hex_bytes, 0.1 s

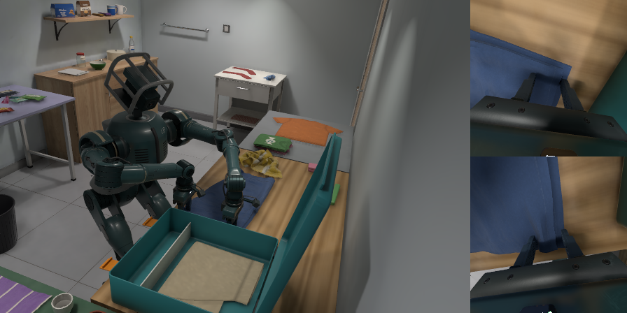R -132 851 1156, 2 100 5, -35 5 -93, 49. L 63 851 1078, 2 100 3, -35 4 -94, 50. Base. Camera 1646, 4 45 89, 100 -9 0

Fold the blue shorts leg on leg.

8008008008008008008C98008008008008008008C8800800800
